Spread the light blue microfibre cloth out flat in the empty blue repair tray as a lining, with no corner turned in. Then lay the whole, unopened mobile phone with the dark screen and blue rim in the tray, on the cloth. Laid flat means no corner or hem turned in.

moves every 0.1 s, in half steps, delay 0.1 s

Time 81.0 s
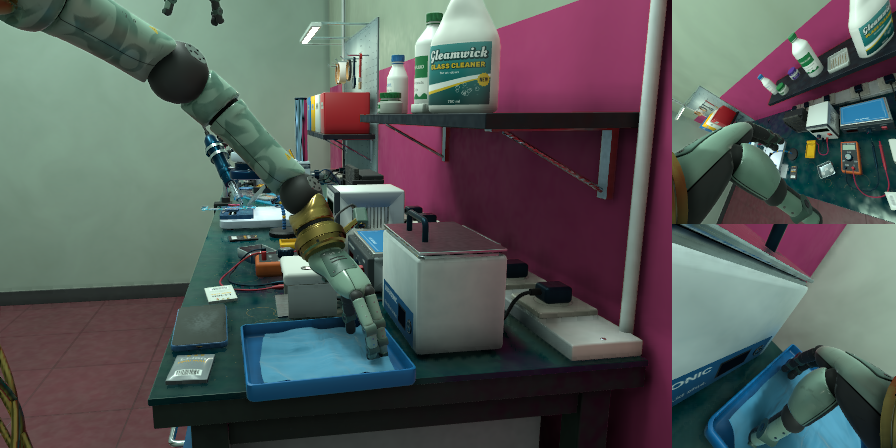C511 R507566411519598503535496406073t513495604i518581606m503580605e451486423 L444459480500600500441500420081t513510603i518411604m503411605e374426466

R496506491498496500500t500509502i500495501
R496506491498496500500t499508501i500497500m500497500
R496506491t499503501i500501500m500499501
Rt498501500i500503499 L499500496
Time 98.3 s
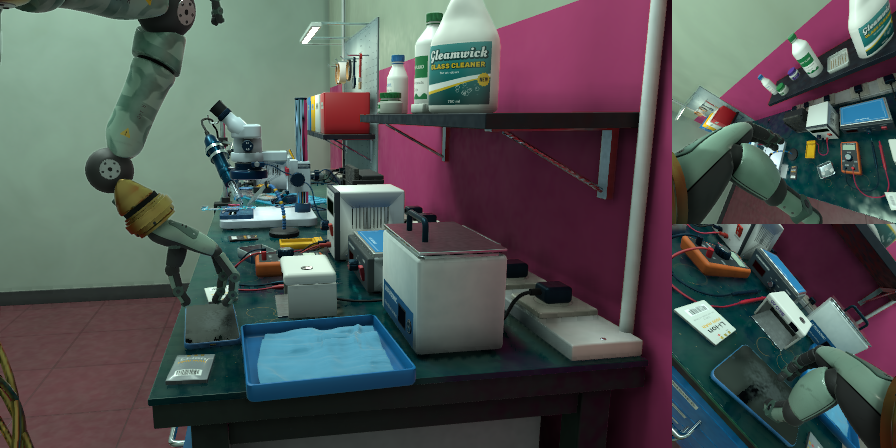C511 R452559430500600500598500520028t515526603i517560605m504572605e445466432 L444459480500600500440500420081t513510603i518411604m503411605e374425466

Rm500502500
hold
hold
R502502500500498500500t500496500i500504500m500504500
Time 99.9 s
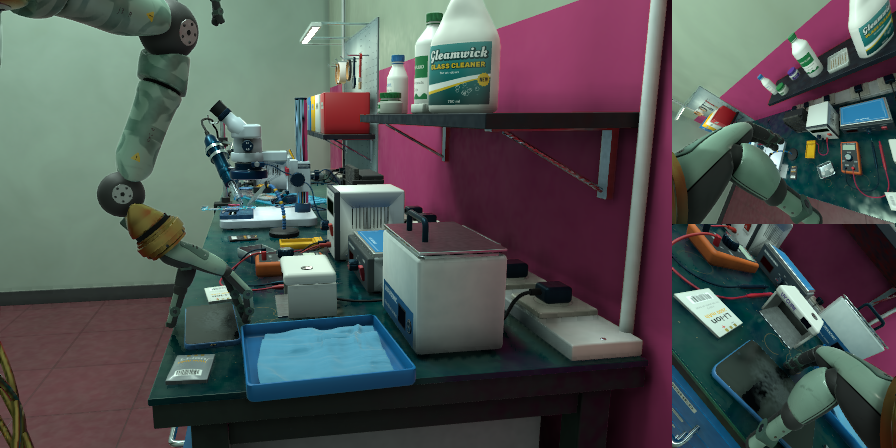C511 R455567431501600500597499524080t513490603i518588605m504589605e446473431 L444459480500600500440500420081t513510603i518411604m503411605e374425466

hold
Rt500507501i500492501m500490501
Rt500511501i500488501m500487501
Rt500514501i500488500m500486501
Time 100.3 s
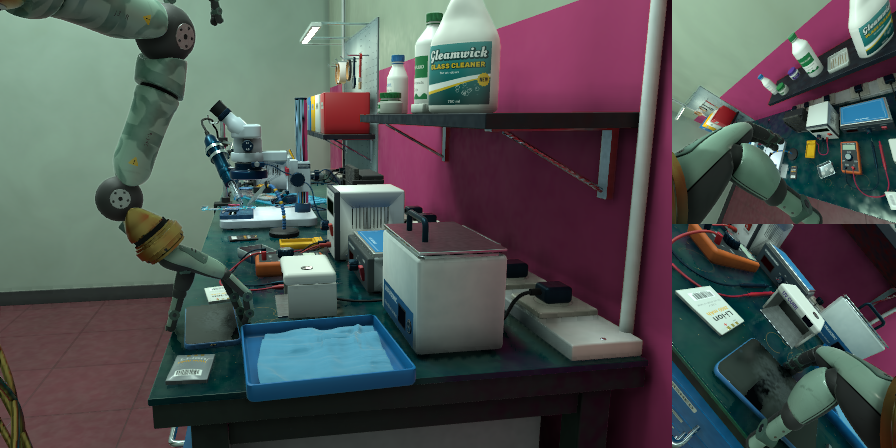C511 R455567431502600500597498524080t513492604i518584606m503588605e445474431 L444460480500600500441500420081t513510603i518411604m503411605e374425466

Ri500501500m500487501
Rt500504500i500506499m500494500
Rt500500501i500505500m500495500
Rt500505500i500497500m500498500
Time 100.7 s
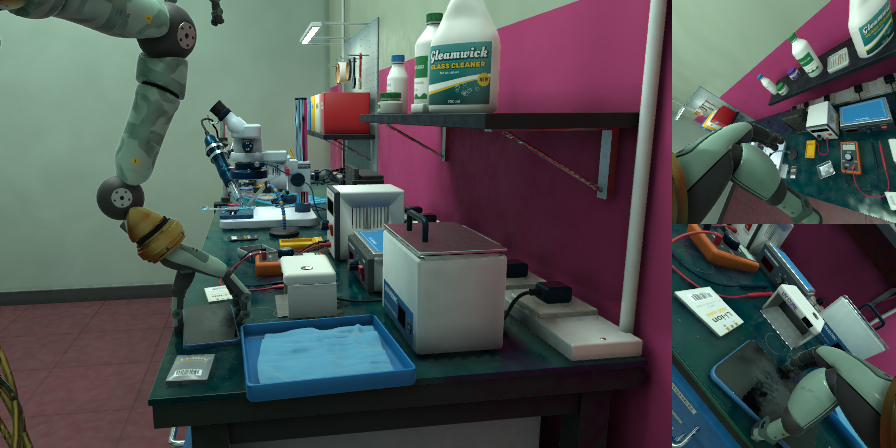C511 R455567431501600500597499524069t513499604i518582605m503580605e446473431 L444460480500600500440500420081t513510603i518411604m503411605e374425466

Rt501514500i499490501m500496500
Rt501524499i499485501m500493500
Rt501526499i499486501m500491500
Ri500485500m500490500
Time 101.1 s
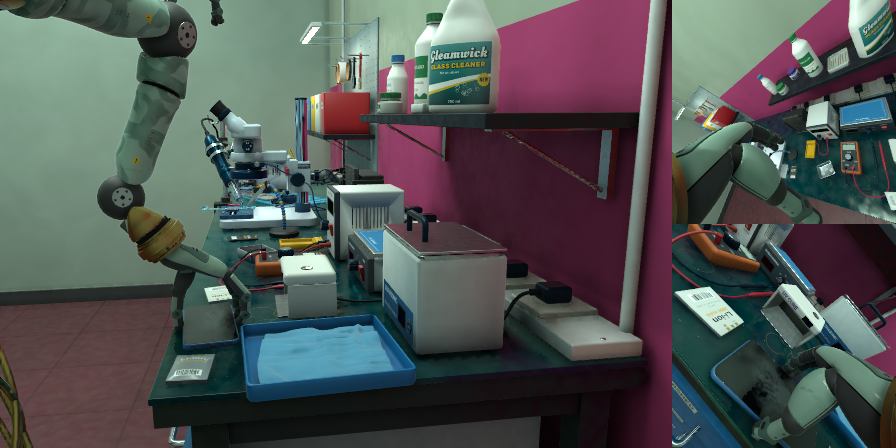C511 R455567431501600500597499524066t513501604i518579606m503580605e446473431 L444460480500600500440500420081t513510603i518411604m503411605e374425466

Rt501525498
hold
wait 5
R500500498
R500496498
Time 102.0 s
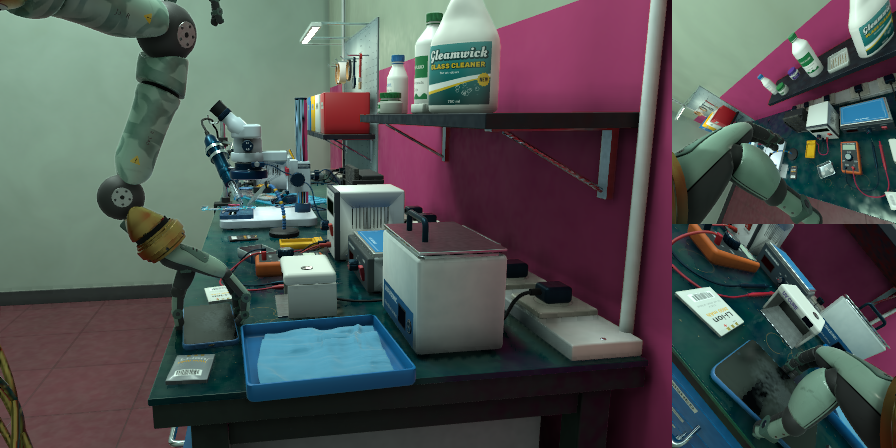C511 R455567431501600500597499524064t512501604i518578605m503579605e446473431 L444460480500600500440500420081t513510603i518411604m503411605e374425466

R498488498
R497480497
R497474497
R496470499
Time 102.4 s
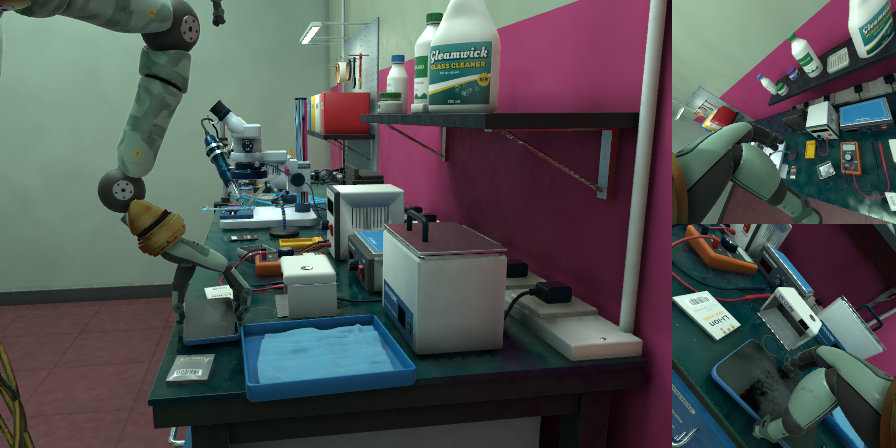C511 R455564431501600500597499524064t512502604i518578605m503579605e446470431 L444460480500600500440500420081t513510603i518411604m503411605e374425466

R496474499
R498480498
hold
R498496498
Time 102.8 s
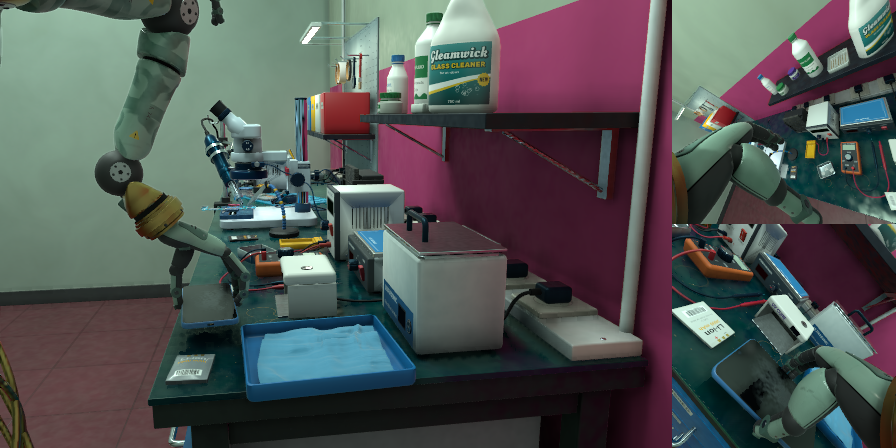C511 R455559431501600500597499524064t512502604i518578605m503579605e446466431 L444459480500600500440500420081t513510603i518411604m503411605e374425466

hold
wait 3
R498500500
hold
R500500498
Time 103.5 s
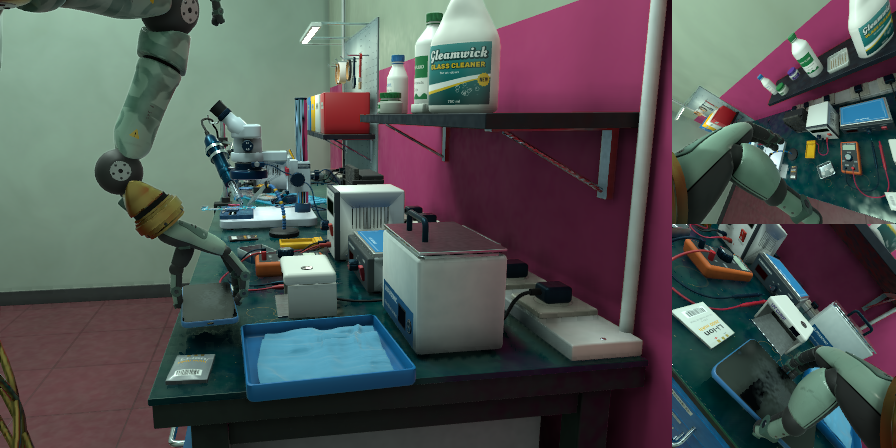C511 R455559431501600500597499524064t512502604i518578605m503579605e446466431 L444459480500600500440500420081t513510603i518411604m503411605e374425466

hold
hold
hold
R502496491
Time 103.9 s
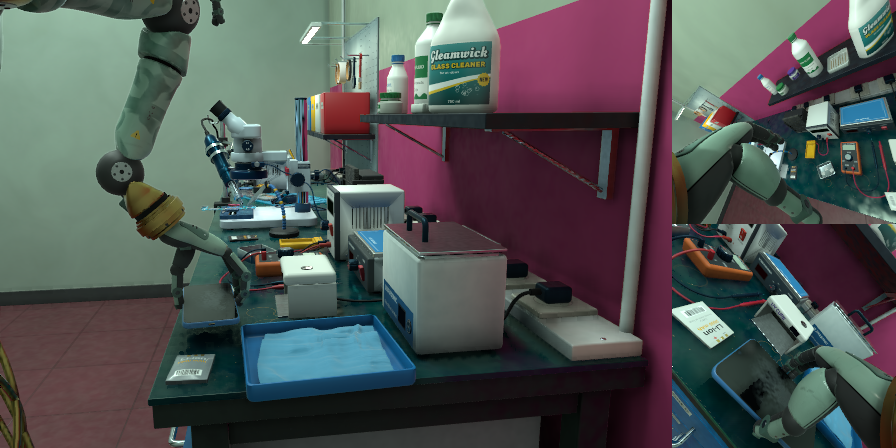C511 R455560431501600500597499524064t512502604i518578605m503579605e446466431 L444460480500600500440500420081t513510603i518411604m503411605e374425466

R510494479
R523488464500502500500
R535484449
R545482436500502500500
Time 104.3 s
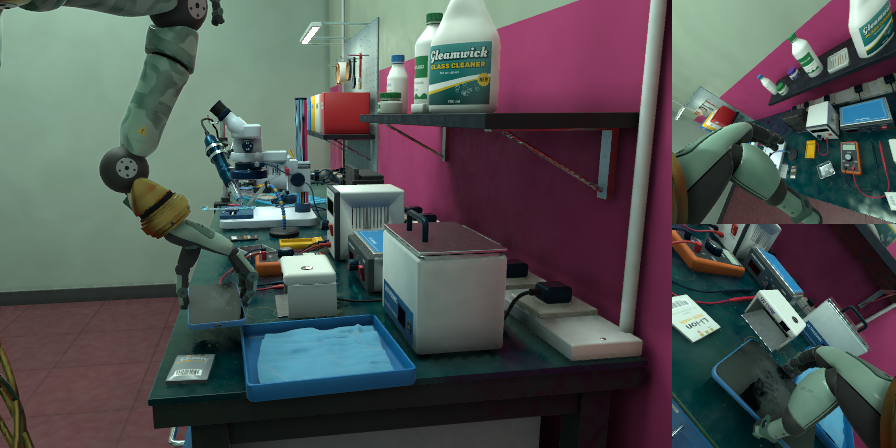C511 R460557424500600500597500523064t512502604i518578605m503579605e452464428 L444460480500600500440500420081t513510603i518411604m503411605e374425466

R550484433500502500500
R557486438500504500500
R565490444
R572498457
